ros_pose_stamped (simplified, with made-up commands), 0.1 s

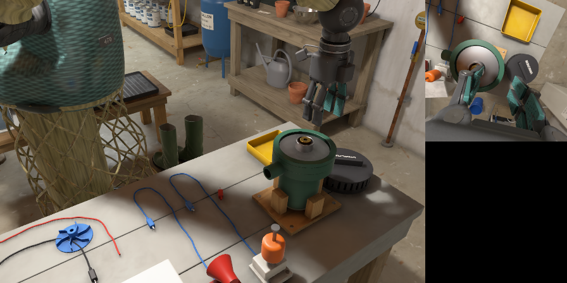R 853 -7 270, 1 1 -100, 49 87 1, 61. Camera 954 -755 688, -39 72 -57, 89 46 -3
pose: {position: {x: 0.8527, y: -0.0073, z: 0.2701}, orientation: {x: 0.252, y: 0.968, z: 0.004, w: 0.004}}
gripper: {position: 0.0608}

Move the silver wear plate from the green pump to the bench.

pose: {position: {x: 0.8335, y: -0.0460, z: 0.2559}, orientation: {x: 0.327, y: 0.945, z: -0.002, w: 0.002}}
gripper: {position: 0.0611}
